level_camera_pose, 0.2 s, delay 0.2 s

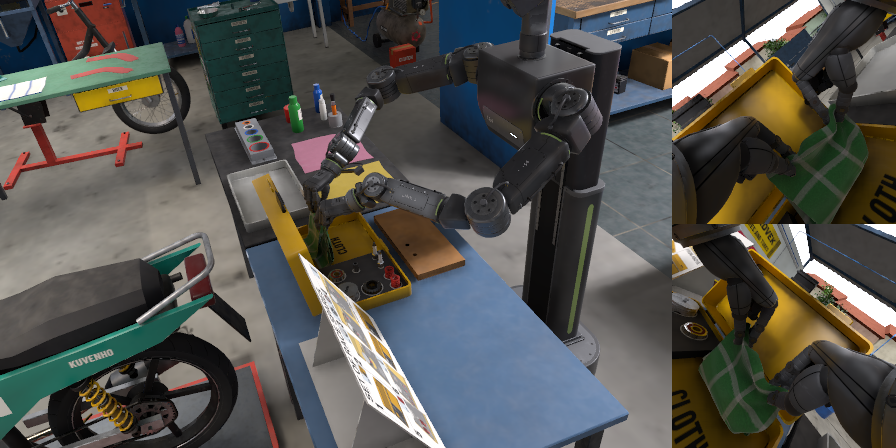R -163 877 1336, -26 91 -31, -65 -40 -65, 0, tips 15 26 105, 22 39 105, 6 38 105, -8 36 47, -18 35 43. L -135 877 1252, -40 92 5, 92 40 -5, 0, tips 11 -34 106, 21 -46 107, 1 -45 107, -8 -36 47, -18 -35 42. Base. Camera 993, -7 57 82, 99 12 0
R459719584474591469435460435000t500500500i500500500m500500500r500500500l500500500 L466719563460592505592540495000t500500500i500500500m500500500r500500500l500500500 B500500500

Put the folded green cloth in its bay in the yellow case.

R471729589458580458443440444000t500521493i495491496m498492495l500499501 L478730567441580503580559496000t504474491i496514495m504511494r500501500l501501501
